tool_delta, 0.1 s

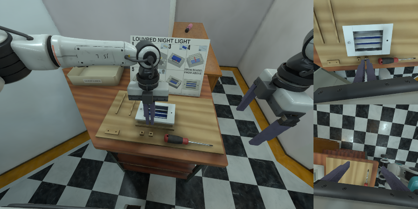R 303 341 223, 0 100 0, -15 0 -99, 123. L -27 406 276, 0 99 -15, 100 0 -5, 7. Base. Head 4 48. Camera 1300, 0 74 67, 100 0 0

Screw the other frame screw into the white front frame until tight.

R500500500 L501504489494499459493 B500500500
